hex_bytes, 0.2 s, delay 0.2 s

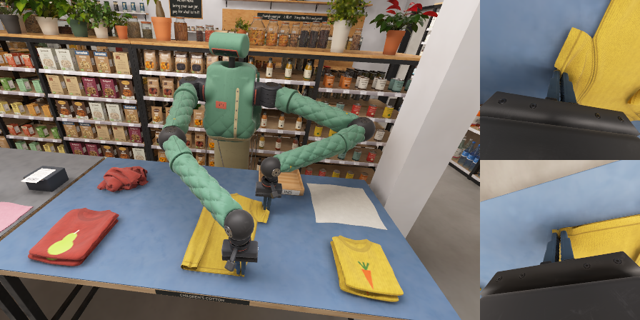R 36 695 484, 7 100 0, -99 7 9, 5. L 153 680 791, 1 100 0, -100 1 9, 4. Base. Camera 711, 2 49 87, 100 -5 0

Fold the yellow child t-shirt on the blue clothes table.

7FD82A7B38DB7F77FDEFD7FD8C971E85080C802F1D800800800
